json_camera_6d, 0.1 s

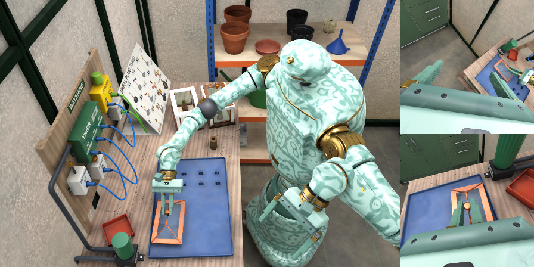R -124 293 1221, -1 100 -8, -100 -1 7, 16. L 205 262 840, -52 78 36, -58 -63 51, 110. Base. Camera 1154, -5 -70 -71
{"right": {"position": [-0.124, 0.293, 1.221], "rotation": [-0.072, -0.077, -0.994, -0.997, -0.007, 0.073], "gripper": 0.016}, "left": {"position": [0.205, 0.262, 0.840], "rotation": [-0.623, -0.057, -0.780, -0.584, -0.629, 0.513], "gripper": 0.110}, "base": [0.000, 0.000, 0.000]}

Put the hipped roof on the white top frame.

{"right": {"position": [-0.123, 0.256, 1.211], "rotation": [-0.062, -0.076, -0.995, -0.998, 0.005, 0.062], "gripper": 0.000}, "left": {"position": [0.205, 0.262, 0.840], "rotation": [-0.623, -0.058, -0.780, -0.584, -0.629, 0.513], "gripper": 0.110}, "base": [0.000, 0.000, 0.000]}
